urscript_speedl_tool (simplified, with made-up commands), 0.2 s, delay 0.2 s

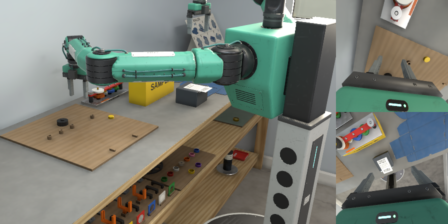R 149 311 1777, 0 100 0, 69 0 72, 110. L -359 542 1506, 0 100 1, 95 1 -32, 56. Base. Camera 1496, 1 38 93, 100 -3 0

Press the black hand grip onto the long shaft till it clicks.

right: speedl(in_tool([0.000, -0.002, 0.000, 0.00, 0.00, 0.00]), a=5)
right: rq_move(0)
left: speedl(in_tool([-0.227, -0.015, 0.027, 0.04, -0.02, -0.26]), a=5)
left: rq_move(126)
set_base([0.000, 0.000, 0.00])
